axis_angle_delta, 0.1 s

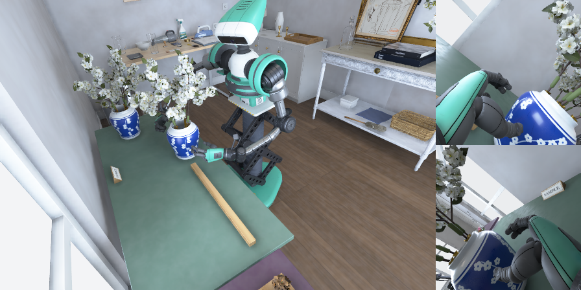R 497 -156 895, -28 96 0, 96 28 1, 67, tips 15 6 124, 24 88 126, 6 88 126, -10 40 66, -21 39 60. L 434 138 892, 28 -96 0, -95 -27 -18, 68, tips 15 -5 124, 24 -88 125, 6 -88 125, -10 -40 66, -21 -39 59. Base. Camera 786 1019 1591, -37 -71 -60, -85 52 -9

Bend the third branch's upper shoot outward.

right position: -2.0 -3.5 0.9; rotation: 0.00 0.00 -1.00 5.5; gripper: 6.8; thumb: 0.0 0.0 0.0; index: 0.0 0.0 0.0; middle: 0.0 0.0 0.0; ring: 0.0 0.0 0.0; little: 0.0 0.0 0.0
left position: 0.7 4.2 1.2; rotation: 0.00 0.00 -1.00 4.5; gripper: 6.9; thumb: 0.0 0.0 0.0; index: 0.0 0.0 0.0; middle: 0.0 0.0 0.0; ring: 0.0 0.0 0.1; little: 0.0 0.0 0.0
base: 0.0 0.0 0.0
